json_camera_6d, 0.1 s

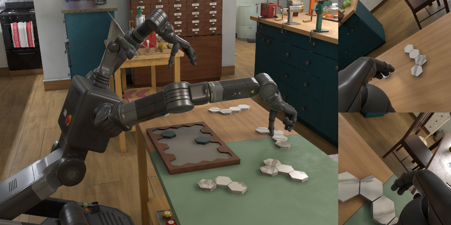R 421 65 1521, 3 94 34, 88 -19 45, 65, tips 15 7 124, 24 87 126, 6 87 125, -10 40 66, -22 39 60. L 55 -211 1738, 2 94 34, -92 15 -35, 96, tips 15 12 123, 21 -106 124, 4 -106 125, -13 -107 122, -28 -104 102. Base. Camera 640, -3 -94 -34
{"right": {"position": [0.421, 0.065, 1.521], "rotation": [-0.483, -0.289, 0.827, 0.875, -0.188, 0.446], "gripper": 0.065, "thumb": [0.015, 0.007, 0.124], "index": [0.024, 0.087, 0.126], "middle": [0.006, 0.087, 0.125], "ring": [-0.010, 0.040, 0.066], "little": [-0.022, 0.039, 0.060]}, "left": {"position": [0.055, -0.211, 1.738], "rotation": [0.382, 0.309, -0.871, -0.924, 0.153, -0.351], "gripper": 0.096, "thumb": [0.015, 0.012, 0.123], "index": [0.021, -0.106, 0.124], "middle": [0.004, -0.106, 0.125], "ring": [-0.013, -0.107, 0.122], "little": [-0.028, -0.104, 0.102]}, "base": [0.000, 0.000, 0.000]}

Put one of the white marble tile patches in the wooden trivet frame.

{"right": {"position": [0.419, 0.063, 1.521], "rotation": [-0.481, -0.289, 0.827, 0.876, -0.187, 0.444], "gripper": 0.065, "thumb": [0.015, 0.007, 0.124], "index": [0.024, 0.088, 0.126], "middle": [0.006, 0.087, 0.125], "ring": [-0.010, 0.040, 0.065], "little": [-0.021, 0.040, 0.060]}, "left": {"position": [0.055, -0.211, 1.738], "rotation": [0.382, 0.309, -0.871, -0.924, 0.153, -0.350], "gripper": 0.096, "thumb": [0.015, 0.012, 0.123], "index": [0.021, -0.106, 0.124], "middle": [0.004, -0.106, 0.125], "ring": [-0.013, -0.107, 0.122], "little": [-0.028, -0.104, 0.102]}, "base": [0.000, 0.000, 0.000]}
